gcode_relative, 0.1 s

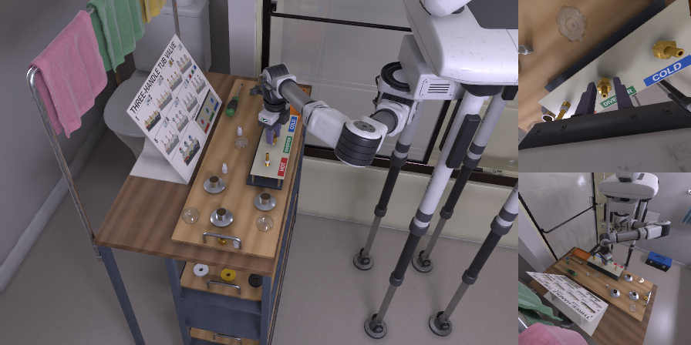R 594 -21 93, 0 0 -100, -55 -84 0, 31. Camera 663 1103 1096, -2 -69 -72, -100 1 2

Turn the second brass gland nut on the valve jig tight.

G91 G1 X0.5 Y0.3 Z-0.9 A0.1 B0.1 C11.2 S31.5
